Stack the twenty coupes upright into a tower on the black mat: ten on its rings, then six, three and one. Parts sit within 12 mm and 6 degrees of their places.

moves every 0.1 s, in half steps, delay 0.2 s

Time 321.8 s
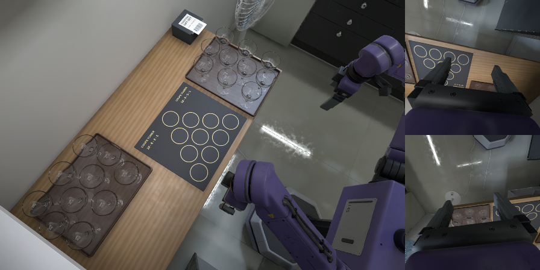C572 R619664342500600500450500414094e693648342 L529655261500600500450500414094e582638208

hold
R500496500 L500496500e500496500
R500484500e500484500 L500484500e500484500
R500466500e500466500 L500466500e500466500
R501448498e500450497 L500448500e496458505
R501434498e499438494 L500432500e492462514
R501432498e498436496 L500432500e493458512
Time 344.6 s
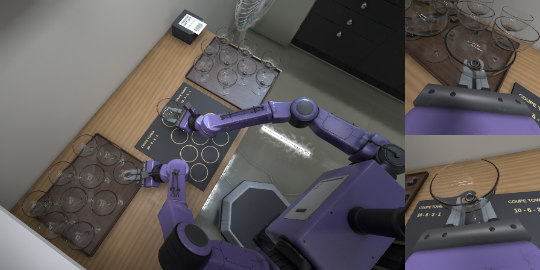C572 R473717345418542539543500590036e600676332 L437718279409542500500500600010e497629228

R597462470498512499500 L548460526502504501500
R615462484498524499500 L558468536500506500500
R626466502498534499500 L562476544500508500500
R632472521500540497500 L563484550500510500500
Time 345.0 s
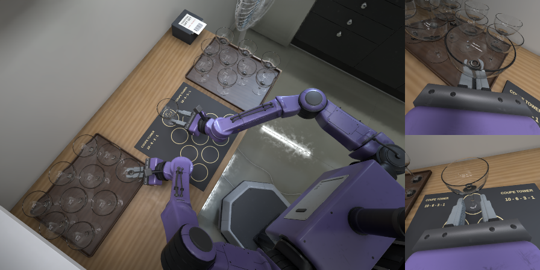C572 R484713340419542541545500589036e608672340 L442712281409542501501500600010e499625227

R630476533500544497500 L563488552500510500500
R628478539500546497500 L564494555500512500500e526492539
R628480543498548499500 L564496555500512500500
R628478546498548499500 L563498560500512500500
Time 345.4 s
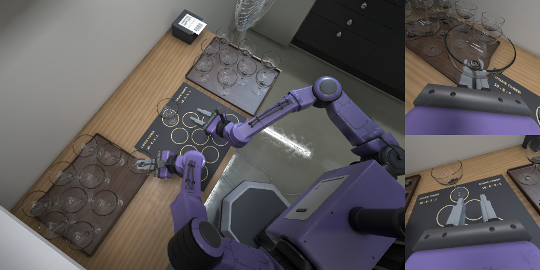C572 R505708342429543556562500579036e617664347 L452708289409542505506500600010e502622231

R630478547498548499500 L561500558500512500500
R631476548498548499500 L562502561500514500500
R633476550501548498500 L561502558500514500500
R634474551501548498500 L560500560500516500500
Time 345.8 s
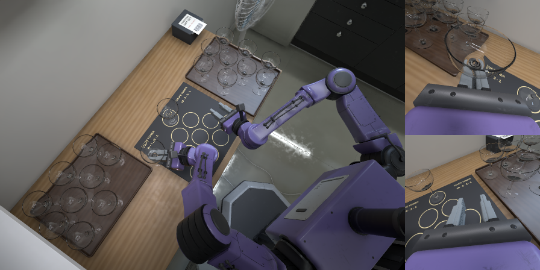C572 R527704349446544572580500560036e625657351 L463708298410542511512500599010e507621238

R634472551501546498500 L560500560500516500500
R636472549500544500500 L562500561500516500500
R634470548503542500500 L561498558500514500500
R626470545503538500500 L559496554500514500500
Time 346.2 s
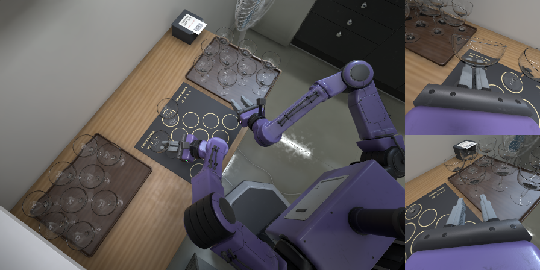C572 R549700357466544583593500537036e634649353 L473709308411542519521500598010e510622244

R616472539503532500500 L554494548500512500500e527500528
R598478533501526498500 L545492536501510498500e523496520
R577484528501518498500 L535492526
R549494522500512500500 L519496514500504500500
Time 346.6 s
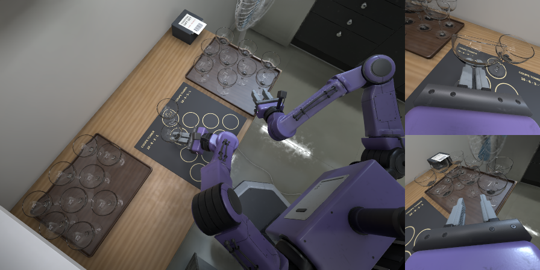C572 R570695364484543589599500517036e647642354 L483708318413542526528501596010e514623249

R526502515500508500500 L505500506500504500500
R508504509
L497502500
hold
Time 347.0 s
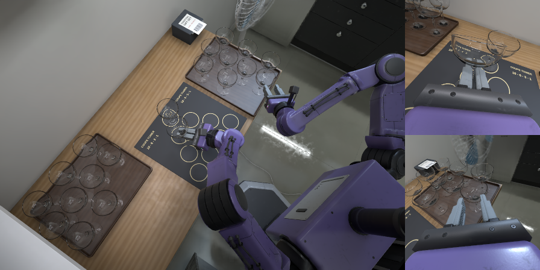C572 R580694368492543590600500509036e655641354 L487707321414542528531500595010e516623251

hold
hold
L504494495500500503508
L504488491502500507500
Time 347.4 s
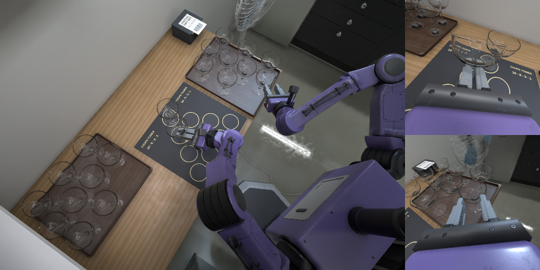C572 R580694368493543590600500508036e655641354 L487708321414542529532500595010e516623251

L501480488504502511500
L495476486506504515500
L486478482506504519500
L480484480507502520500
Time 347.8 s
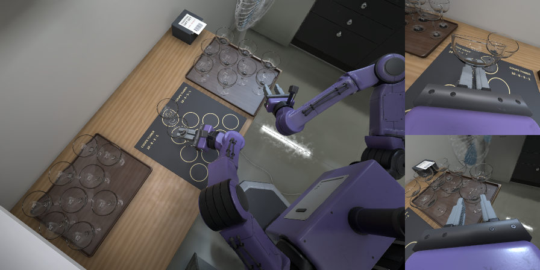C572 R580694368493543590600500508036e654641354 L487706320413538530533500594010e517622251

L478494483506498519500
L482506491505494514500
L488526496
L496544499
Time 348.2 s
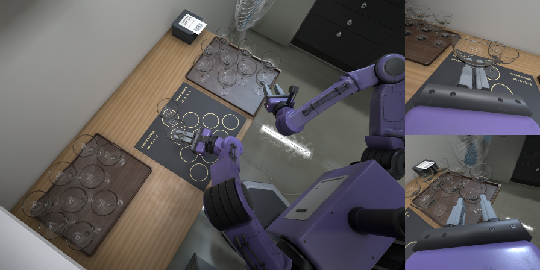C572 R580694368493543590600500508036e654641354 L484704317410528532534500594010e519620251

L498546499
L500538500
L501526498
L501518498
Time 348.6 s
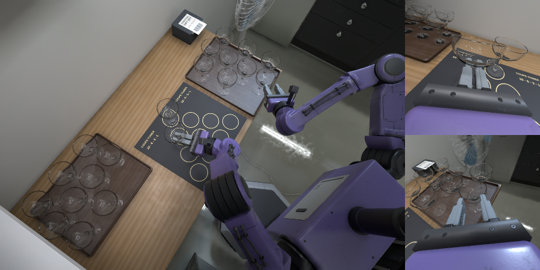C572 R580694368493543590600500508036e654641354 L483710317408525531532500595010e520625256

L504514498500500497500
L507510498499500494500
L510512497497500490500
L510514497495500486500
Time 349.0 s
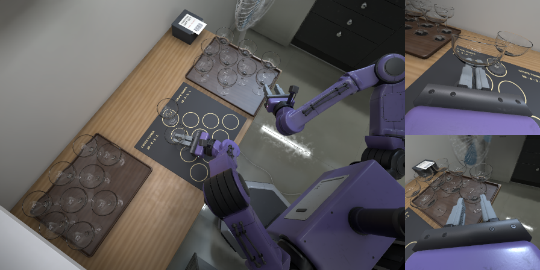C572 R580694368493543590600500508036e654641354 L483713317408526531532500595010e520628257

L511514496494500485500
L511514496495500484500
L511516496495500484500
L510516497495500484500
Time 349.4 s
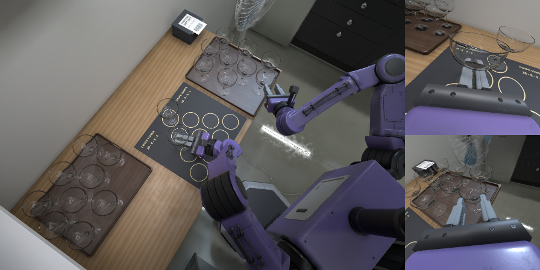C572 R580694368493543590600500508036e654641354 L485714316410532530532500595010e518627256

L508516496495500486500
L504514498496500489526
L503510500
hold
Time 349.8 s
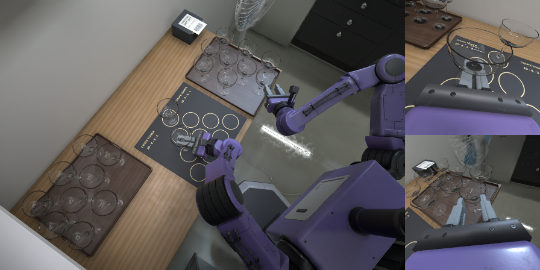C572 R580694368493543590600500508036e654641354 L487716315413540529531500595014e515627254

hold
L501498498
L501500498
L501502498
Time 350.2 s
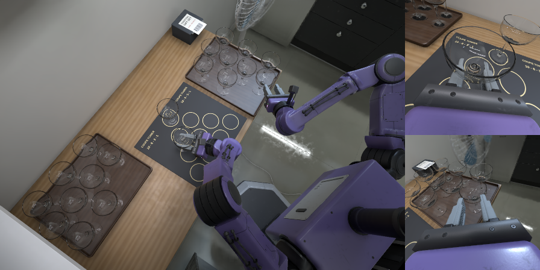C572 R580694368493543590600500508036e654641354 L487717315414542529531500595036e514627253

L504502498
L504502498
hold
hold
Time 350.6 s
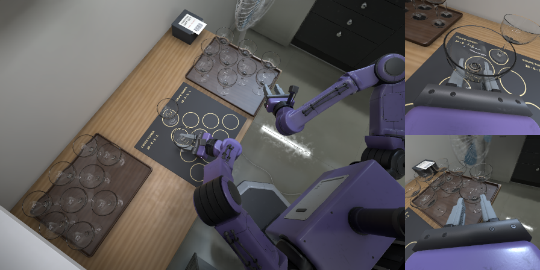C572 R580694368493543590600500508036e654641354 L488718315414542529531500595036e514627253

hold
L500500500500500500464
hold
hold
hold
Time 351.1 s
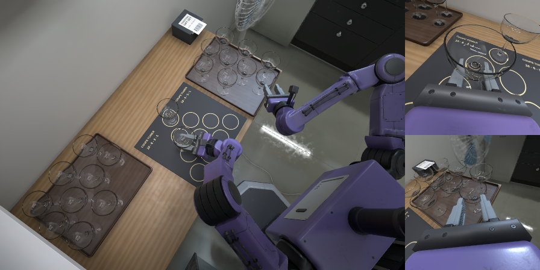C572 R580694368493543590600500508036e654641354 L488718315414542529531500595032e515628253

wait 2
L503492500
L504482498
L507466498
L508452499
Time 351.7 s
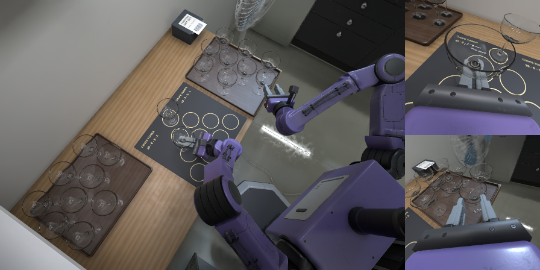C572 R580694368493543590600500508036e654641354 L488718315414542529532500595010e515627253

L509442512500504500500e511464478
L506442525500506500500
L498464533500504500500
L488488533500500500500
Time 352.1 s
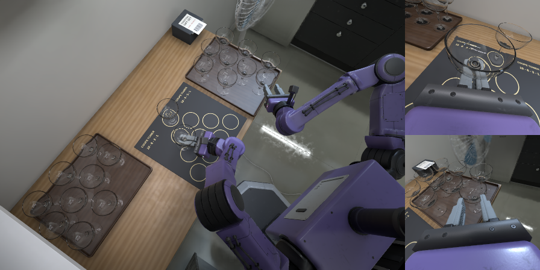C572 R580694368493543590600500508036e654641354 L489711315414542529532500595010e515623250

R500500500 L485506524500496500500
L488508513
L494506505
hold
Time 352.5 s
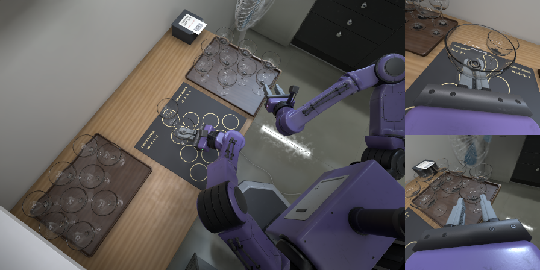C572 R580694368493543590600500508036e654641354 L488707320414542529533500595010e516622250

hold
hold
hold
R500532503 L495510504
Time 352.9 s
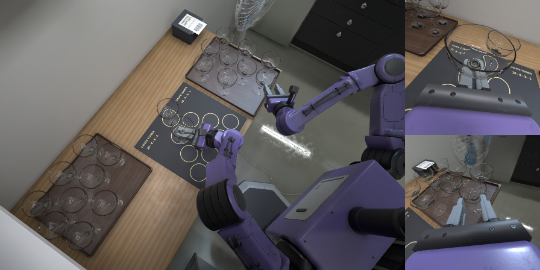C572 R580694368493543590600500508036e655641354 L487708321414542529532500595010e516623251

R501566506 L490522507
R499598524 L486534512
R495606546 L482538514
R496594569 L482536514
R496574579 L484532511
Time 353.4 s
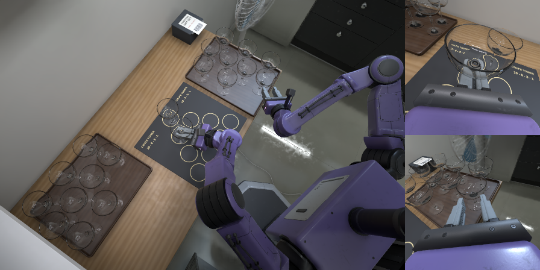C572 R580702369493543590600500508036e652645355 L486711322414542529532500595010e515626252

R495548576 L491524508
R495530564 L494516505
R497516548 L495508504
R499508532 L497504500
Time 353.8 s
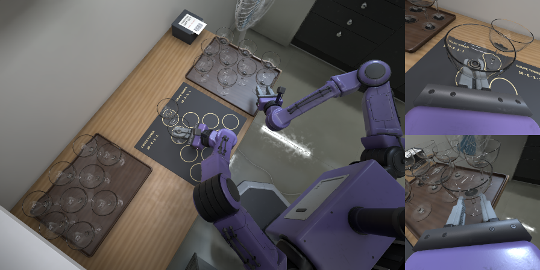C572 R579716381493543590600500508036e653654356 L483716324414542529532500595010e514630255

L500502500
hold
hold
R499498502500500500464 L500500500500500500526
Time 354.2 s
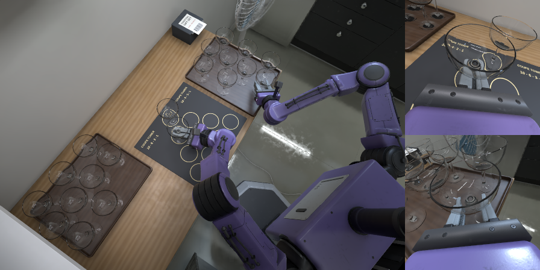C572 R579718388493543590600500508036e655657357 L482718325414542529532500595010e514631255

hold
hold
R500500500
R501498498 L501500498
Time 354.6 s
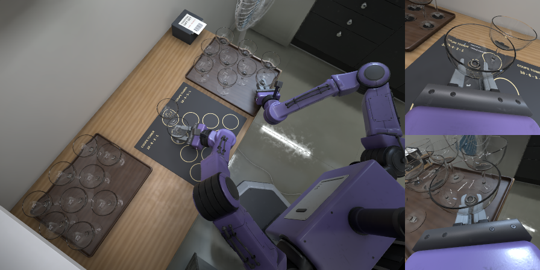C572 R579718388493543590600500508010e655657357 L482718325414542529532500595036e514632256

R501490496 L510496497
R500478490 L520492493
R494464475502498501500e503488500 L540486487
R487456458502492501500 L557480480
R471454438501480498500 L577470470
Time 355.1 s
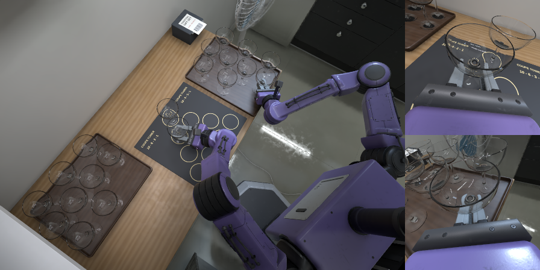C572 R579717388493543590600500508010e655656357 L484717325414542529532500595036e515631256

R457460428501468498500 L587460460500498500500
R442468421500460500500 L582448441500496500500
R432478424500456500500 L558438423500494500500e524434458
R424484428500454500500 L508432416500492500500e503432432
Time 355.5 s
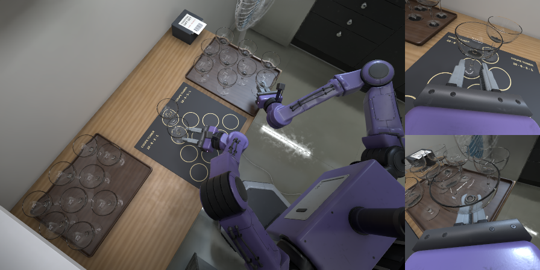C572 R575710379485542589599500517010e655653356 L495713320414542529532500595036e519626256

R417488430500452500500 L460432417500492500500
R410490433500452500500 L420438427500492500500
R402494434500452500500 L398446436500492500500
R392496437499452502500 L387454448500490500500
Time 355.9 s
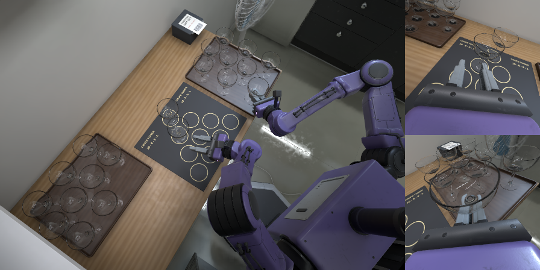C572 R563707367463542583591500541010e653653356 L499702308413542527529500596036e520615246

R386498439499450502500 L381460456500490500500
R377498440499450502500 L376466462500490500500e466496425
R369500442500450500500 L372472467499492502500
R362500447500452500500 L370478473499492502500
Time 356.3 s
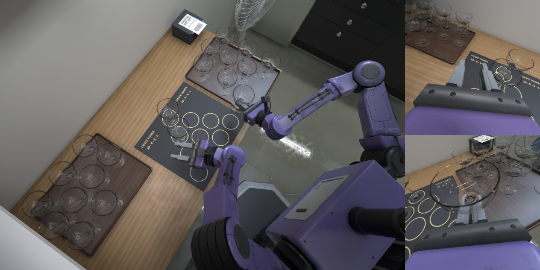C572 R545706357442542569577500564010e647655356 L481694298412542522524499597036e512611230

R360500453499452502500 L371486478
R366500462499456502500 L376496485500494500500
R376500472499460502500 L387506490500494500500
R398502483499468502500 L408516496
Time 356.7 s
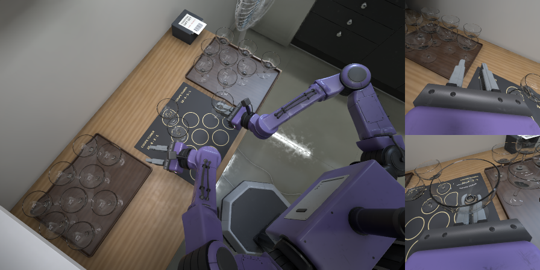C572 R523706348425543551556499583010e636658355 L460690294411542518520500598036e507612220

R419504492499476502500 L429522502
R448508496 L455520504
R470508500502492501500 L476514502
L492506501
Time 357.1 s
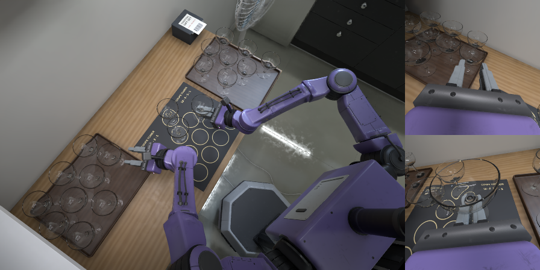C572 R504707344417543535539500592010e627661352 L443692293411542516517500598036e502618218

hold
R500500500
L500500500
hold
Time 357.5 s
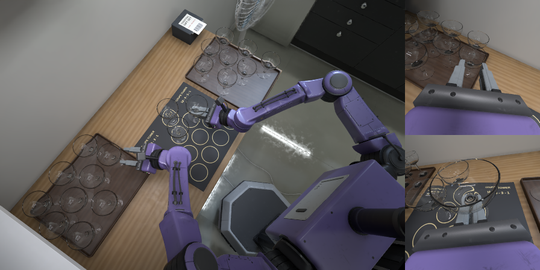C572 R500708344415542532536500593010e624662351 L440694293411542516517500598036e500620219

hold
R493510500 L500532500
R486522499 L494566501
R480534500 L476598505
R477538500 L453608510e473568550
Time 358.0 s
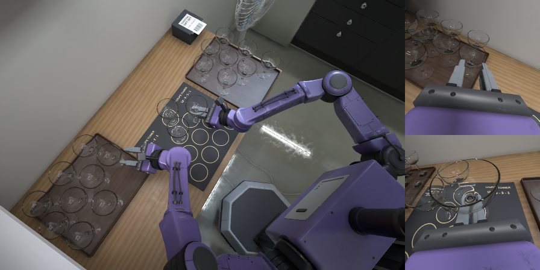C572 R500708344415542532535499594010e624662351 L440696293411542516517500598036e500620219

R478538499 L432594511
R481532498 L422572511
R487524498 L426546509
R491516498 L437530508
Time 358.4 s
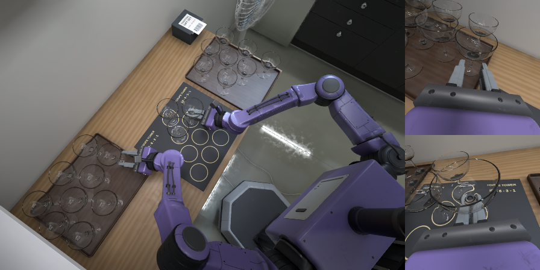C572 R496715345415542532536500593010e620666349 L432713295411542515517500599036e496630227

R496508499 L455516506
R498504499 L471506506
hold
L494498501
